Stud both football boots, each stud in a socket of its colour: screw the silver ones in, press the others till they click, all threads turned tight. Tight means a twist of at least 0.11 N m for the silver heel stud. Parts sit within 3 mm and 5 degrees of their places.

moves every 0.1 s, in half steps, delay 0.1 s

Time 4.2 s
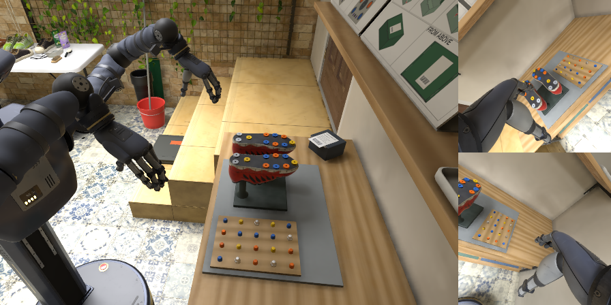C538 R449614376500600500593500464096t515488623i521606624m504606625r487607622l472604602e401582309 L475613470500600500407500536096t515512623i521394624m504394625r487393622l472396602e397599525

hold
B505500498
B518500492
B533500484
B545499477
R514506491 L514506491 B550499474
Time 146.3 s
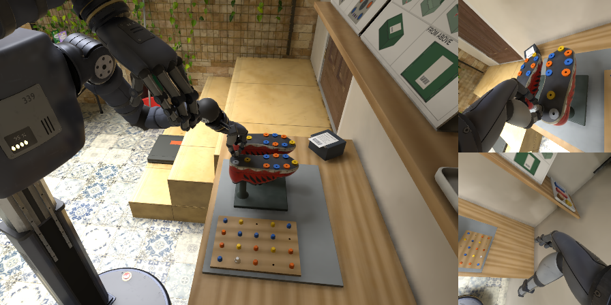C538 R474558353500600500589500455096t515488623i521606624m504606625r487607622l472604602e419526291 L507657452500600500417500445004t515467624i516440625m507456569r490460560l479461555e422637476

L497502500499604501500t500491497m500500497r500499497l500499498
L499502499499604501500
L499502499499604499500i502510496m500500497l500499498
L497502500499604499500
L497500500499602501500m500499498r500499499l500499499e536420549
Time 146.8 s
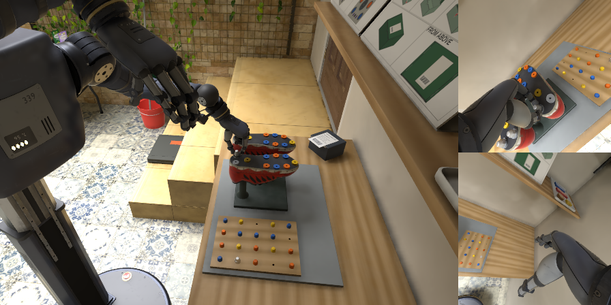C538 R474558353500600500589500455096t515488623i521606624m504606625r487607622l472604602e419526291 L507657452500600501408500538003t515466624i516440625m507456565r490459557l478459552e415617498

L497500500499598501500
L500500500499598501500i502512496r499499499l500499499
L499500499500602500500
L499500499499604499500
L499500499497602500500e587478482
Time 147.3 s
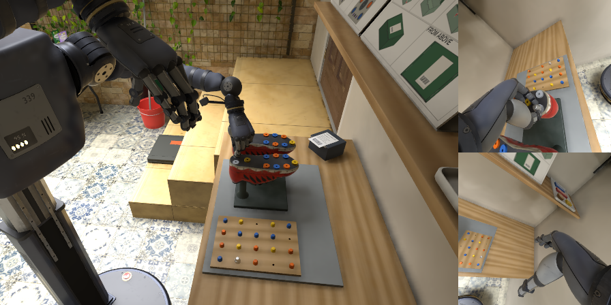C538 R474558353500600500589500455096t515488623i521606624m504606625r487607622l472604602e419526291 L507657452500600501477499597004t514466623i516440625m507455563r490458556l478458551e430601505

L497500500499598501500
L499500501500594500500e574510461
L497500500500586500500t501495499i500505499
L497500500500576500500t500499500i500501500
L499500501500554500500t500501500i500499500
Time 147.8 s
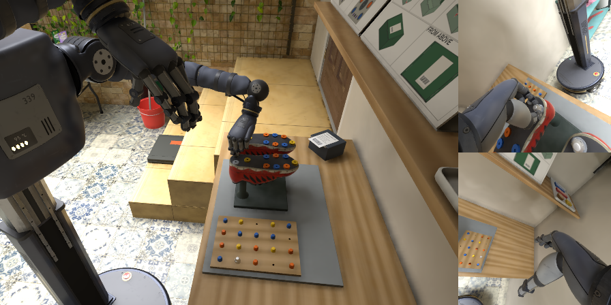C538 R474558352500600500589500455096t515488623i521606624m504606625r487607622l472604602e419526291 L507657452500600500560500580005t515467624i516440625m507455563r490458556l478458551e451600497

L500500500t500502500i500498500
L499500499503488500500t500502500
L499500499501456499500i500499500
L499498501500432500500t500501500i500499500m500500501r500500501l500500501
L499498501500418500500t500502500i500498500m500502504r500500503l500502504e440482542
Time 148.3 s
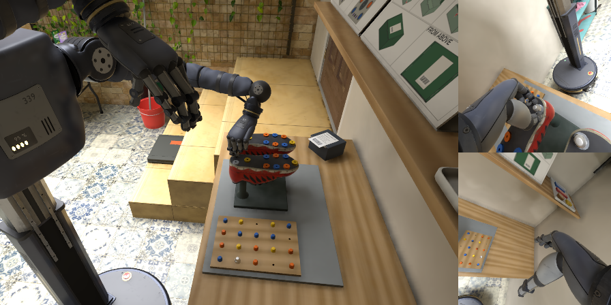C538 R474558353500600500589500455096t515488623i521606624m504606625r487607622l472604602e419526291 L507657452500600500556500583008t514469624i516438625m507455563r490458556l478458551e453601495

L499500499499410499500i499498500m500501503r500501504l500501503
L499500499499404499500i500498500m500501507r500502507l501502505
L500500500500400500500t501501500i500499500r500501505l501500503
L500500500500398500500i500499500m500500503r500500504
L500498500500400500500m499500502r500500502l500500502e419534503
